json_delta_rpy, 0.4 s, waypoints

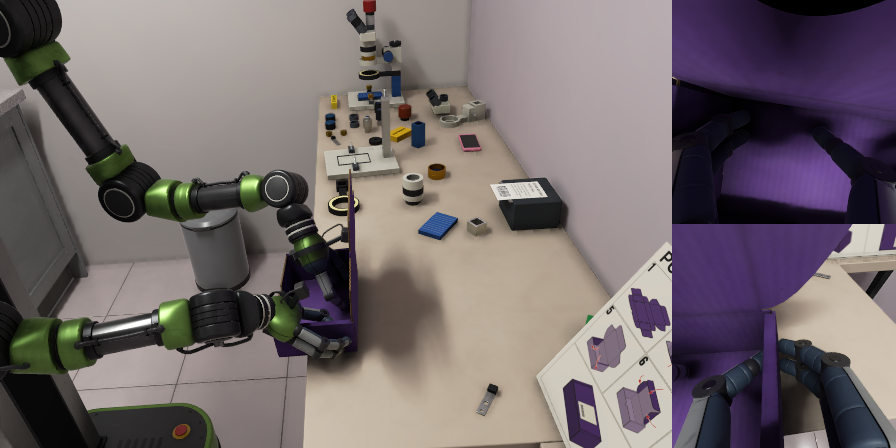R 617 -116 794, 83 -10 -54, -8 -99 7, 4, tips 0 -21 145, 12 1 145, -12 0 144. L 620 43 786, 40 4 -92, 1 -100 -5, 69, tips 0 40 145, 12 -45 147, -12 -46 146. Base. Camera 648 -809 1482, -2 85 -53, 100 -2 -8

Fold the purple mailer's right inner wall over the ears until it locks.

{"right": {"position": {"x": 0.2, "y": 7.2, "z": -7.3}, "rotation": {"roll": 2.5, "pitch": 3.1, "yaw": -0.6}, "grip": 0.05, "thumb": {"thumb_x": 0.0, "thumb_y": -1.8, "thumb_z": 0.2}, "index": {"index_x": 0.0, "index_y": 1.8, "index_z": 0.0}, "middle": {"middle_x": 0.0, "middle_y": 1.8, "middle_z": 0.0}}, "left": {"position": {"x": -2.4, "y": 0.0, "z": -16.9}, "rotation": {"roll": 0.5, "pitch": 1.5, "yaw": 0.0}, "grip": 0.59, "thumb": {"thumb_x": 0.0, "thumb_y": 5.4, "thumb_z": 0.9}, "index": {"index_x": 0.0, "index_y": 0.2, "index_z": 0.0}, "middle": {"middle_x": 0.0, "middle_y": 0.3, "middle_z": 0.8}}, "base": {"forward": 0.4, "left": -0.2, "turn_left": 0.0}}
